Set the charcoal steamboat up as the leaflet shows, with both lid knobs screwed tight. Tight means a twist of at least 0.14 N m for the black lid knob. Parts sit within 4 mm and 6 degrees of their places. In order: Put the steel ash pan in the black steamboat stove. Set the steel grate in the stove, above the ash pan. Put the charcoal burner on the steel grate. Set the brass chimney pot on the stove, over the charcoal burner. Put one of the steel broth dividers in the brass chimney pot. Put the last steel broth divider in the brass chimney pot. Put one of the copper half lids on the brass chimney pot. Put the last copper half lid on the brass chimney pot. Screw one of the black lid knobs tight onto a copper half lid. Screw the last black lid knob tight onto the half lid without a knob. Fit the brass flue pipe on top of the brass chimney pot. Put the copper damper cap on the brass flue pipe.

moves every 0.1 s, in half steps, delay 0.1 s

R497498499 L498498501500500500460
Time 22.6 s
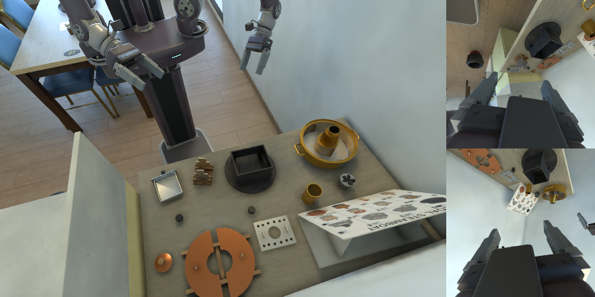C556 R443609391575550457532531590094e383521446 L523644443466574442556466425094e520537481

R495498498496496505500 L494494497499502498460
R490496494491488512500 L490484490499506494460
R484490488484476520500 L479468477501512488486
R478486480475464529500 L468452462499518482500
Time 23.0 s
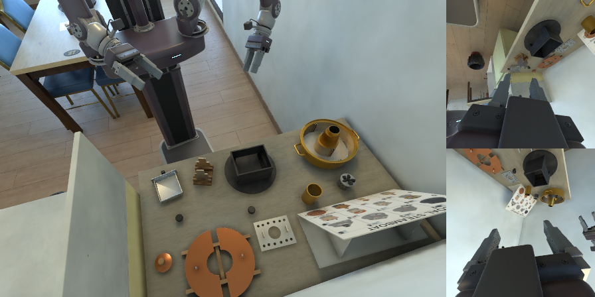C556 R442608390574554460519540590094e382520446 L521641440466575443551464422040e516534479

R472484474471460534500 L458440452499524478500
R471486475470458537500 L454432445497528474500
R472484477470456537500 L453430441496530472500
R472484478470458537500 L450432441496530472500
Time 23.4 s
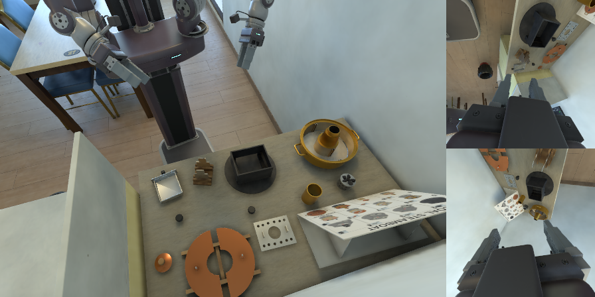C556 R436605383569566471474560575094e381517446 L511625427472582450523455414040e496523475

R472484477468458538500 L445434436496530472500
R473484476468456538500 L445440432497532470500
R473484476470458537500 L442454431497532470500
R473484476470458537500 L440466426497532470500
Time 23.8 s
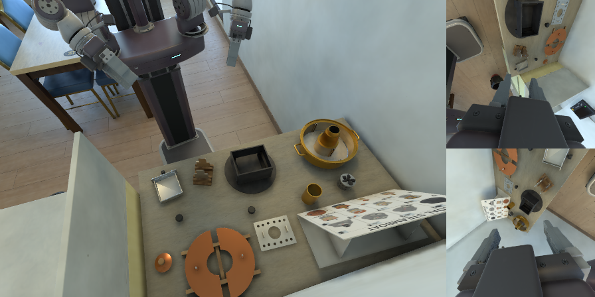C556 R431602379559576474440563549094e381516446 L500615414479586454495452412040e479518476

R473486476470458537500 L436484423496532472500
R475486475470458537500 L431498423496534472500
R476484477470458537500 L430504424497532470500
R476484477469458535500 L429504427497532470500
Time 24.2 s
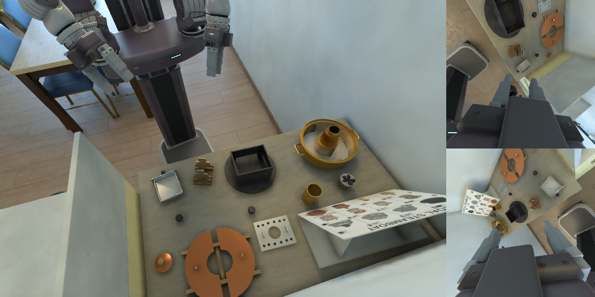C556 R425598372544585472412547506094e381516446 L484614395489590457460457419040e474518470

R473482476469456535500 L430514429496532471500
R473482476470458537500 L434530433496532471500
R475482475468458538500 L438546436497532470500
R477482474470458537500 L442558438497532470500
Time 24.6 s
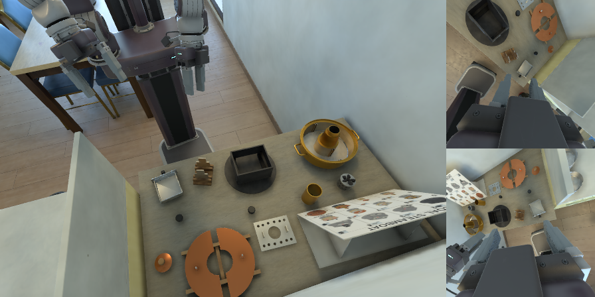C556 R420595367532588464407523472094e381516447 L472620382499591458436467431040e469522457

R481482478473466530500 L444564442496532471500
R485488485480476522500 L446568445496530472500
R490492494489486513500 L446572447496530472500
L449572448496530472500
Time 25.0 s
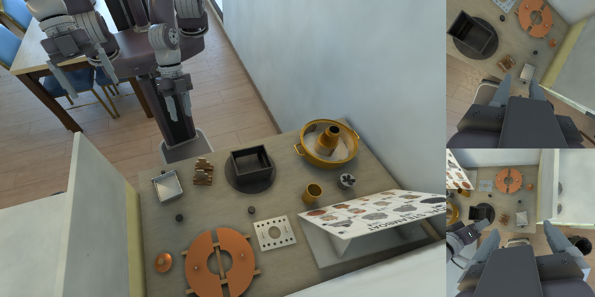C556 R417592363525587457413500451094e381516448 L458637368509589456414484451040e460533441

L454568452495528473500
R502498504500500500500 L458562457496526475500
L469548467497520481500
L480534479498514488500
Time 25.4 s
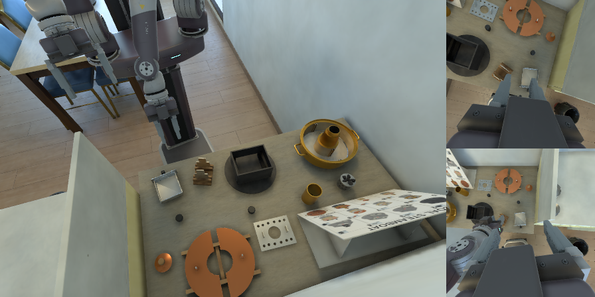C556 R417592363525587457413500451094e381516448 L450648360515587452406497466040e452546430

L492518489498508492500
hold
hold
hold
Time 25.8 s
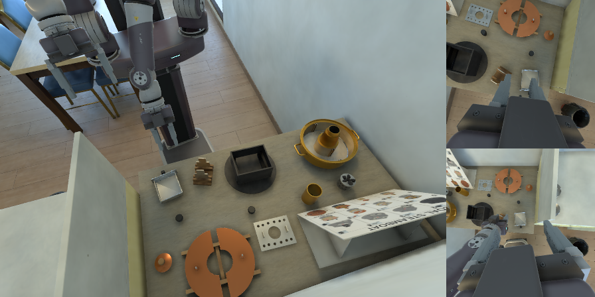C556 R417592363525587457413500451094e381516448 L449651358516586451405501469040e450548428

hold
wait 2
R501496506 L501498506
hold
hold
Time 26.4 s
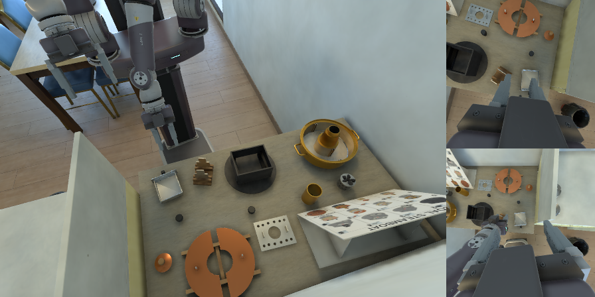C556 R417592363525587457413500451094e381516448 L449651358516586451405500469040e450548429

L501496502
hold
B499499501
B494492504
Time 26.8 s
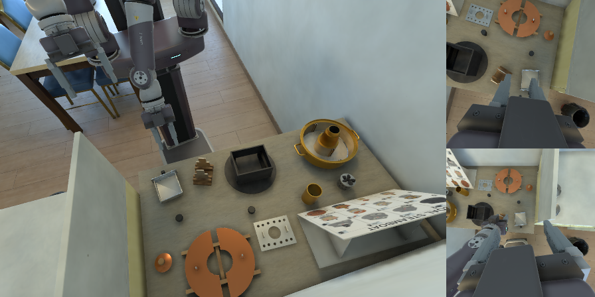C556 R417592363525587457413500451094e381516448 L449651358516586451405500469040e450548429

B486481509
B478470514
L487496505 B471461518
B468456521
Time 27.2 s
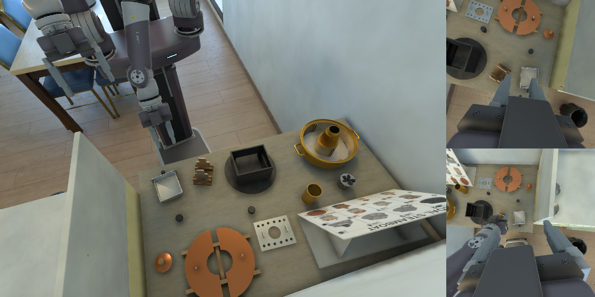C556 R408592366526587458415500448094e367516450 L440651363518586452406500465040e437548433

B468456521
B471460519
B476467516
B485479510
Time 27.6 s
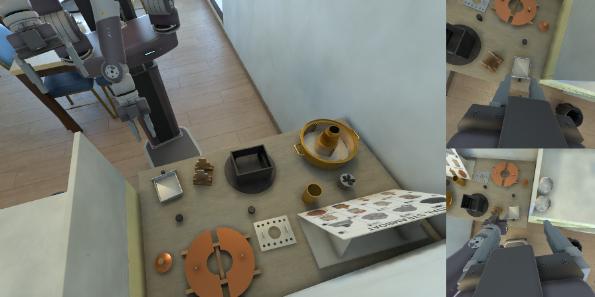C556 R392592370529587459418501443094e349516451 L425651368521586453408501460040e419548438

B493490505
hold
hold
hold
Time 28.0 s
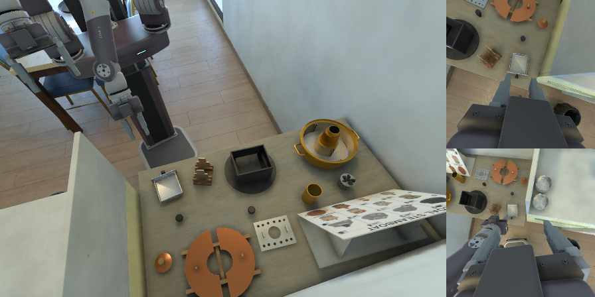C556 R391592371529587460419500442094e346516451 L424651369521586453409500459040e417548439

hold
hold
hold
hold
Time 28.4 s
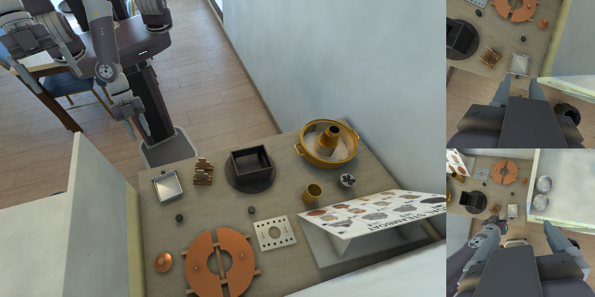C556 R390592370529587460419500442094e346516451 L423651369522586453409501459040e417548439

hold
hold
R500502504 L499502503
R498512505e500514500 L499512503e500514500
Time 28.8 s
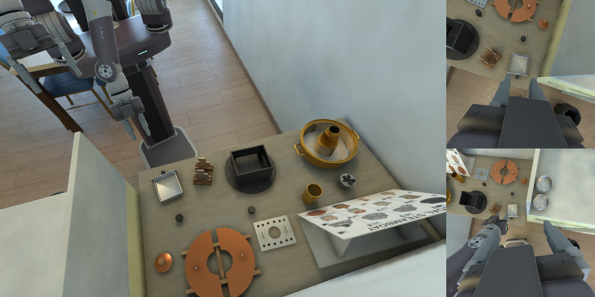C556 R390592370529587460419500442094e346516451 L423651369521586453409500459040e417549439

R499522503e498528501 L500522504e501526502
R501532502e500538500 L500532504e501536502
R502540504e500540500 L501540502e499542498
R500548504e501542497 L501550502e500548496
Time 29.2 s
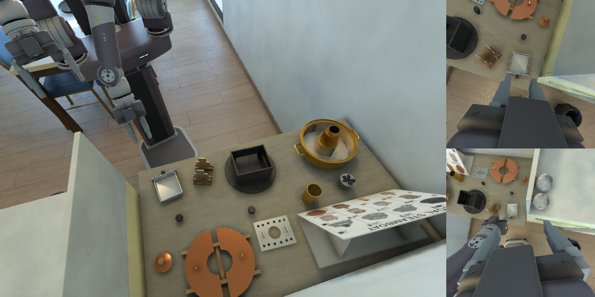C556 R390599370529587460419500442094e346523451 L423657369522586453409500459040e417556439

R499548503e501542497 L501548502e501548497
R501544502e501542497 L499542503e500544500
R500540504e500542500 L500540504e500542500
R500538504e500542500 L500540504e500542500
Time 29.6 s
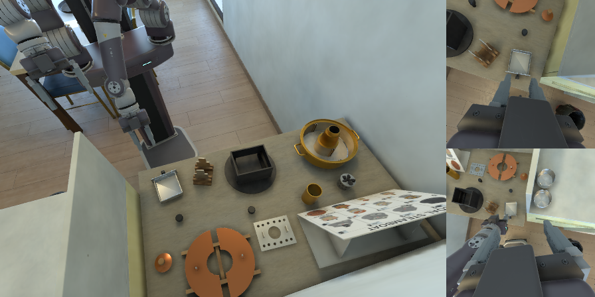C556 R390611370529587460419500442094e346532450 L423669369522586453409501459040e417566438

R500540504e500542500 L501540502e500542500
R502538504e500542500 L501536502e500540500
R501538502e500542500 L501538502e500540500
R499538503e500542500 L500542504e500542500
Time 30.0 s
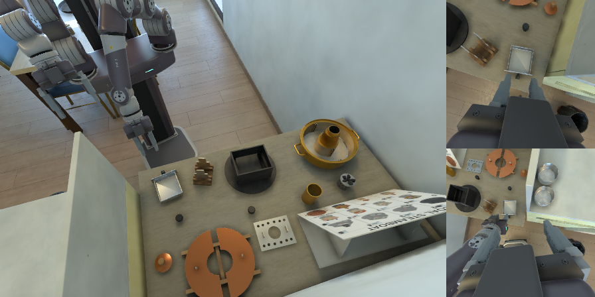C556 R390620370529587460419500442094e346542450 L423678369521586453409500459040e417575438

R500540504e500542500 L500542504e500542500
R502540504e500540500 L499538503e500542500
R502538504e500540500 L499538503e500542500
R499536503e500540500 L501536502e500540500
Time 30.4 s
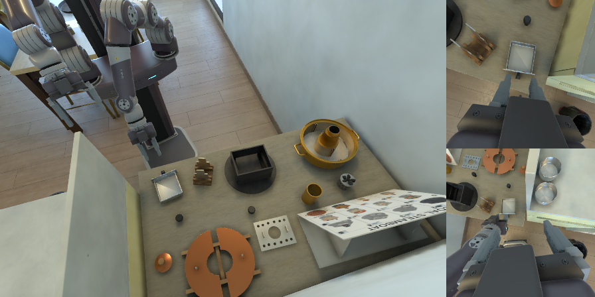C556 R390628370529587460419500442094e346551450 L423687369522586453409501459040e417585438

R499536503e500540500 L501536502e500538500
R501536502e500540500 L501536502e500538500
R502536504e500540500 L499536503e500540500
R500538504e500540500 L500540504e500540500
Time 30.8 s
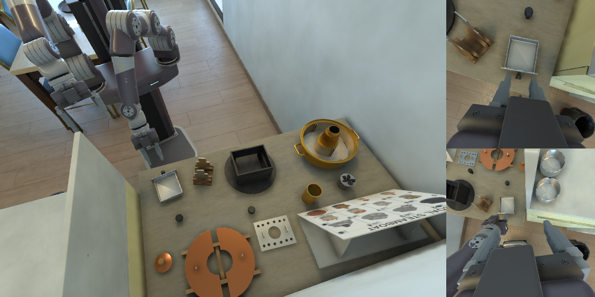C556 R390637370529587460419500442094e346560450 L423696369521586453409500459040e417593438

R500536504e498540501 L502536504e500540500
R499528503e499540503 L501528502e502534504
R501518502e497530504 L501516502e500524504
L499506503
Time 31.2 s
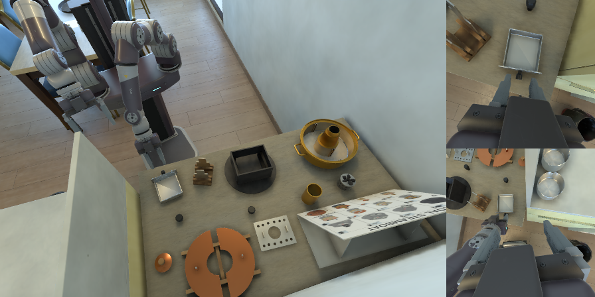C556 R390644370529587460419500442094e346568451 L423703369521586453409500459040e417600439

hold
hold
hold
hold
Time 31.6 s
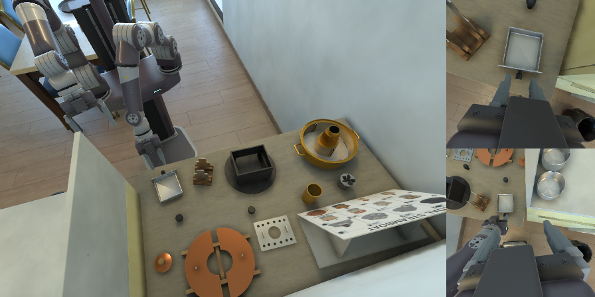C556 R390644370529587460419500442094e346568451 L423703369521586453409500459040e417601439

L503510501
L504524498
L508544493
L509556488498500501500
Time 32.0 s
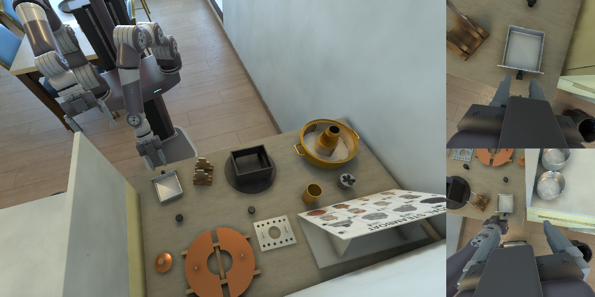C556 R390644370529587460419500442094e346568451 L424709368522586453409501459040e417605437

L509548488
L509530491
R500498504 L504512495
hold
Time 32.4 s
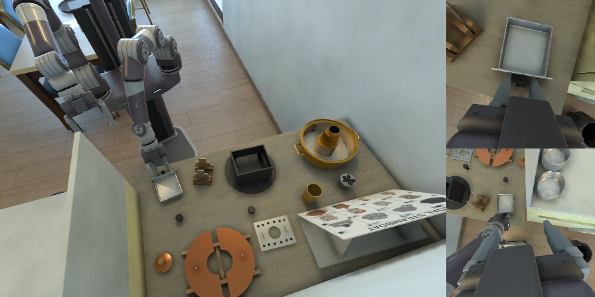C556 R390644370529587460419500442094e346568451 L426716366521586453409500459040e418612433

hold
L501498502500500500460
L501498502
hold
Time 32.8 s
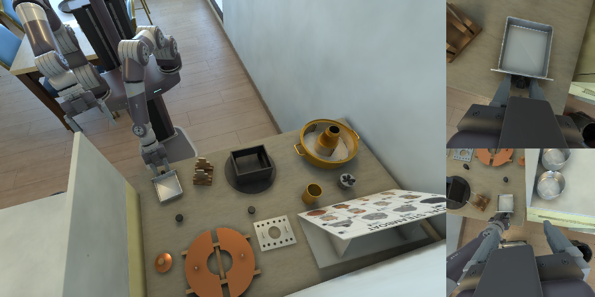C556 R390644370529587460419500442094e346568451 L426716366521586453409500459018e418612433

hold
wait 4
L498496501
hold
hold
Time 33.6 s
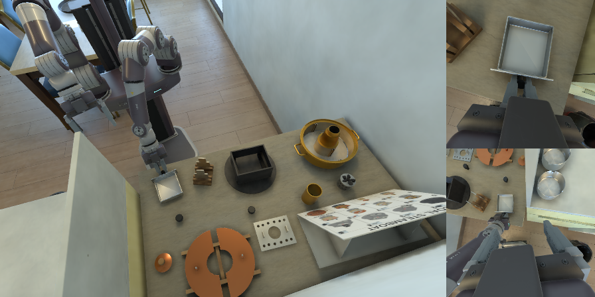C556 R390644370529587460419500442094e346568451 L425716366521586453409500459016e418612433

hold
L501484502
L501468502
L508444507503502501500
L518426513505504502500
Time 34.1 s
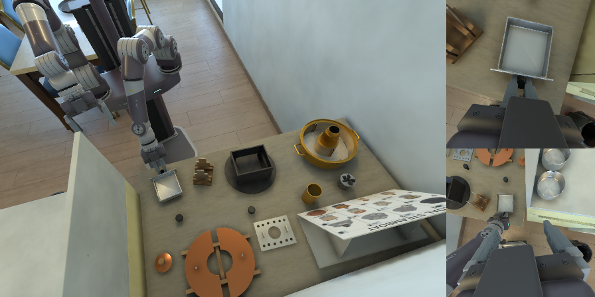C556 R390644370529587460419500442094e346568451 L426709366521586454409500459016e419606435

L533412519509504504500
L543408525512504505500
L552412533512506505500
L562422539512506505500
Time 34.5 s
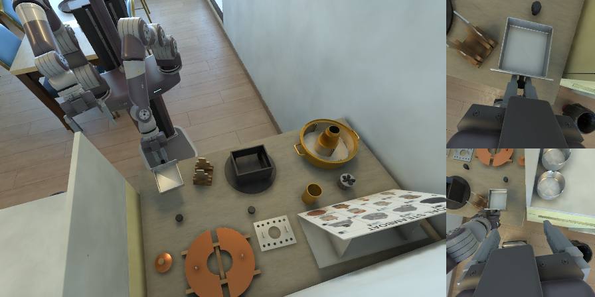C556 R390644370529587460419500442094e346568451 L435691371516590459407500463016e425592444

L573438547512506505500
L581454554512506505500
L587472560508506502500
L591482564507504501500
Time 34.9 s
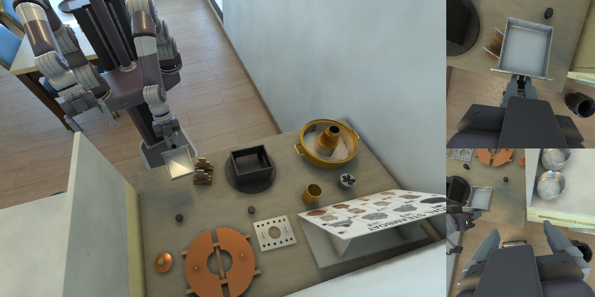C556 R390644370529587460419500442094e346568451 L452681382511593466405499468016e435584454

L589492568504504500500
L587498569503504501500
L588502571500504500500
L587504569499504498500
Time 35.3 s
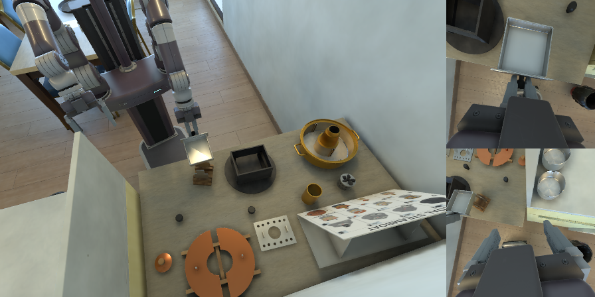C556 R390644371529587460419500442094e346568451 L468680395509594467405499470016e444580462

L589508568496504497500
L588510566494504497500
L585518565491504496500
L585526561489504497500
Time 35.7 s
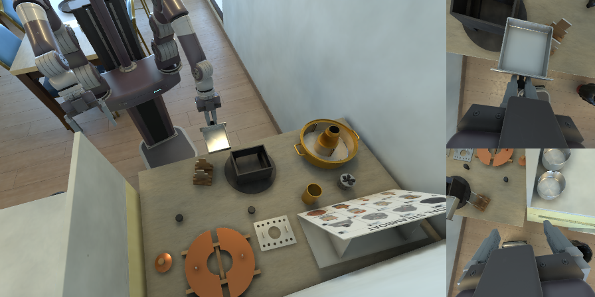C556 R391644371529587460419500442094e346568451 L489683410509592462403499474016e454580468

L581540549488502495500
L575554537486502494500
L562570523486502494500
L550578509486502494500e564564488
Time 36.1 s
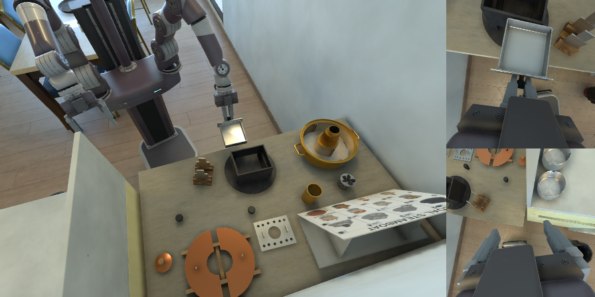C556 R391644371529587460419500442094e346568451 L506695418510588454403499477016e467589470

L534574500488502495500e555562484
L522564495491502496500
L510548497
L500530500
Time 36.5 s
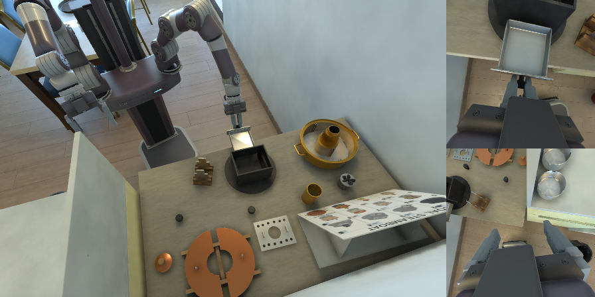C556 R391644371529587460419500442094e346568451 L511709418511585448402500478016e477601467

L496514502
hold
hold
hold
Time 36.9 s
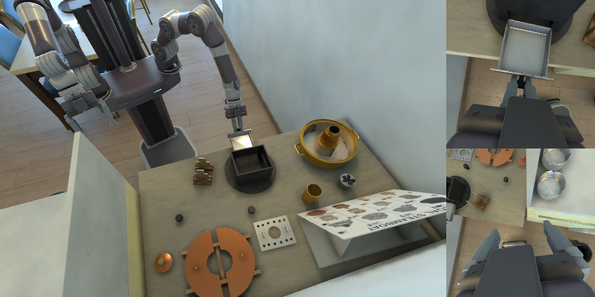C556 R391644371529587460419500442094e346568451 L511712418511585448402500478016e477603467

hold
hold
L497498499
hold
hold
L498496501
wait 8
L499498498497500499500
L498500496
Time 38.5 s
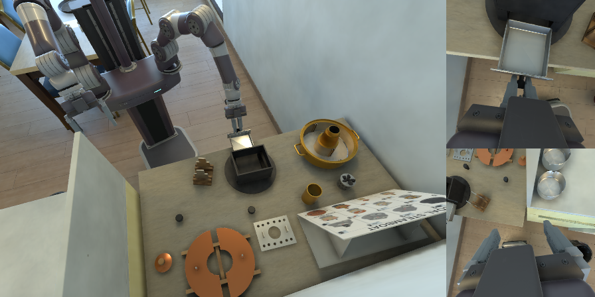C556 R391644371529587460419500442094e346568451 L511712418511585448402500478016e477603466

L500500496
L502500495496500497500
L502500492
L500500491
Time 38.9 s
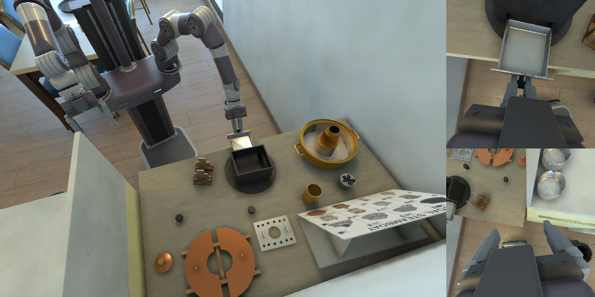C556 R391644371529587460419500442094e346568451 L512713416512584447402500478016e477605466

L500500491499498498500
L501498490
L501496490
L500498491
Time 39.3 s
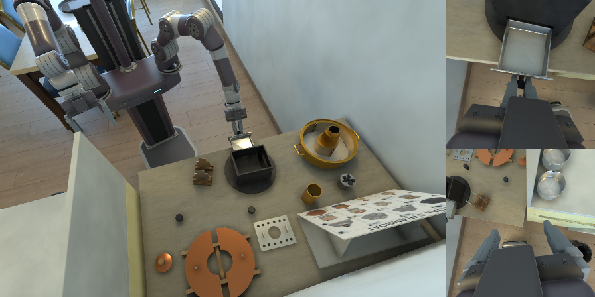C556 R391644371529587460419500442094e346568451 L512713414513584447403501477016e477605464

L501498493
L502496495
L500496496
L498496496
